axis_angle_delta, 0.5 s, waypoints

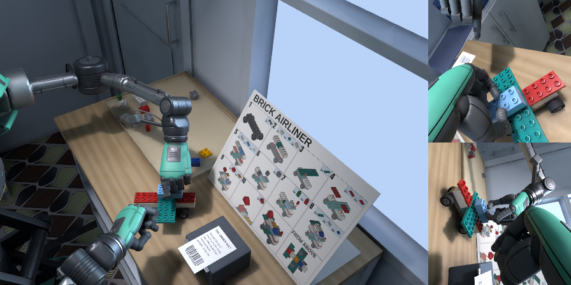R 518 -109 960, 63 31 -71, -8 94 34, 0, tips 21 44 80, 17 47 124, 6 44 75, -10 40 66, -22 39 60. L 548 39 915, -1 0 -100, 7 100 0, 8, tips 17 -31 107, 18 -63 108, 6 -45 63, -10 -43 57, -22 -42 51. Base. Camera 622 -628 1717, 4 72 -69, 100 -6 0

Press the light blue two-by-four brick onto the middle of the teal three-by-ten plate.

right position: 0.0 0.0 0.0; thumb: 0.0 0.1 0.0; index: 0.0 0.0 0.0; middle: 0.0 0.0 0.0; ring: 0.0 0.0 0.0; little: 0.0 0.0 0.0
left position: 0.0 -0.1 -0.7; rotation: -0.43 0.08 -0.90 1.6; gripper: 0.0; thumb: 0.0 -0.4 -0.2; index: 0.1 0.5 -0.3; middle: 0.0 0.0 0.0; ring: 0.0 0.0 0.0; little: 0.1 0.0 0.0
base: 0.0 0.0 0.0
